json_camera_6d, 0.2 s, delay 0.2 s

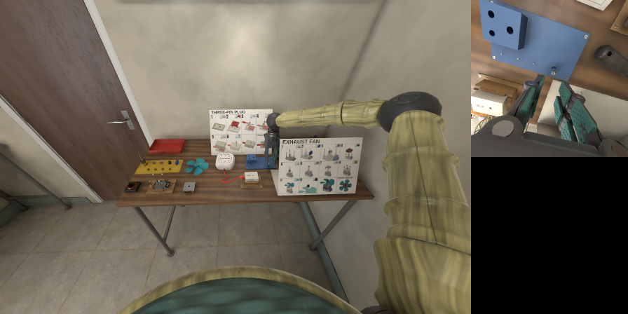R 210 11 938, 1 87 49, 100 -3 3, 30. Camera 710, 0 -75 -66
{"arm": {"position": [0.210, 0.011, 0.938], "rotation": [-0.039, -0.488, 0.872, 0.999, -0.031, 0.027], "gripper": 0.030}}

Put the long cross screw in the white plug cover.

{"arm": {"position": [0.209, 0.014, 0.941], "rotation": [-0.040, -0.488, 0.872, 0.999, -0.032, 0.028], "gripper": 0.027}}
